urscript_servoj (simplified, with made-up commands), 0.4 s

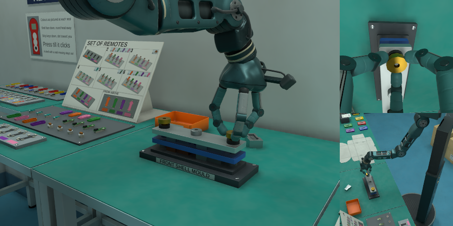R joints -35 20 71 -10 -59 -162, 456 246 100, -12 -4 -99, -94 -32 12, 29, tips 0 -22 151, 20 11 152, -20 12 152. Torso joints 845. Base. Camera 246 -392 313, 11 96 -25, 99 -11 0
servoj([-0.6050, 0.3412, 1.2404, -0.1726, -1.0294, -2.8200])
rq_move(205)
set_thumb([0.000, -0.022, 0.151])
set_index([0.020, 0.011, 0.152])
set_middle([-0.020, 0.012, 0.152])
set_torso([0.845])
set_base([0.000, 0.000, 0.0000])

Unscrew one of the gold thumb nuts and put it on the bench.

servoj([-0.6558, 0.4069, 1.1336, -0.5138, -1.2873, -1.9722])
rq_move(182)
set_thumb([0.000, -0.029, 0.152])
set_index([0.026, 0.015, 0.152])
set_middle([-0.026, 0.015, 0.153])
